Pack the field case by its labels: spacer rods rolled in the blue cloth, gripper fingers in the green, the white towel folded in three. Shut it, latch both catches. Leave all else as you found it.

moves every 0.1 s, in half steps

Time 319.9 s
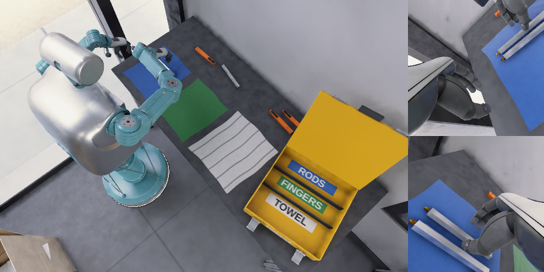C567 R428820502500600501577499563036t515521624i521572625m504572625e449771424 L374813513499600501429500430036t515479624i521428625m504428625e294800483

R557472487498504500500
R569484484500504500500
R577490482
R579492483500502500500
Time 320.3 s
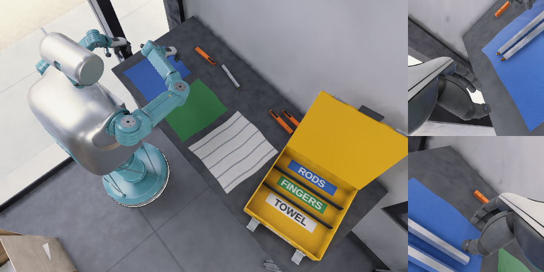C567 R440816499500600500579500562036t515521624i521572625m504572625e458770419 L374813513500600501429500430036t515479624i521428625m504428625e294800483

R579492485500504500500
R579492485500504500500e540488470
R579492483500504500500e538486470
R579492483e534488468
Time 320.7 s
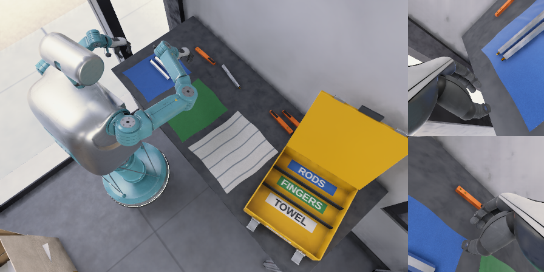C567 R457814495500600500580500560036t515521624i521572625m504572625e467768412 L374813513500600501429500430036t515479624i521428625m504428625e294800483

R577492482500504500500e530490470
R577492482
R579494485500504500500
R579496485
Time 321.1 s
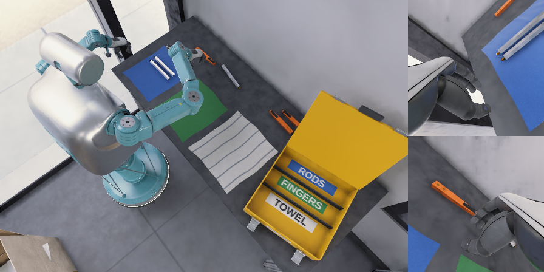C567 R476813491500600500582500557036t515521624i521572625m504572625e473766405 L374813513499600501429500430036t515479624i521428625m504428625e294800483

R579500485500504500500
R579506485500506498500
R579508487500506498500
R579510487500504500500
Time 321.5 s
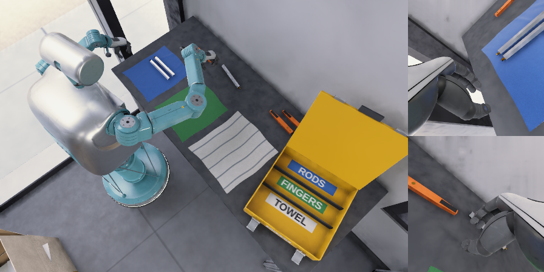C567 R493813488500600500584500554036t515521624i521572625m504572625e476765401 L374813513499600501429500430036t515479624i521428625m504428625e294800483

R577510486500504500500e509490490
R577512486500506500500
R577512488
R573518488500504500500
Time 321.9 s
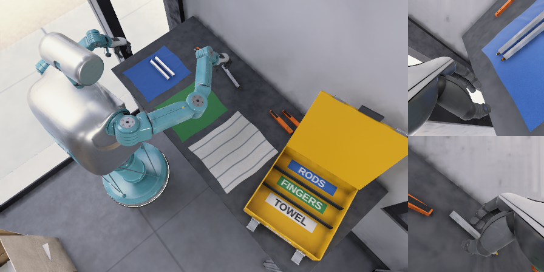C567 R510816485499600500586501552036t515521624i521572625m504572625e477764400 L374813513499600501429500430036t515479624i521428625m504428625e294800483

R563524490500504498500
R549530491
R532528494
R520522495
